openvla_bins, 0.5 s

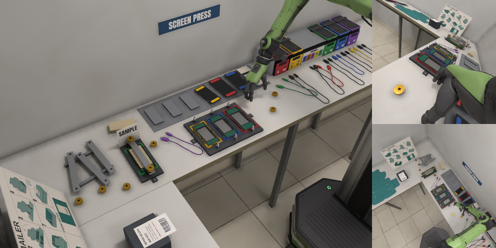R 322 -141 1670, 17 73 66, -77 52 -38, 84, tips 15 -3 124, 24 96 125, 6 97 125, -10 40 66. Base. Camera 1128, -1 -71 -70

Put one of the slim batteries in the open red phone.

128 128 128 128 128 128 224 128 128 128 128 128 128 128 128 128 128 128 128 98 128 128
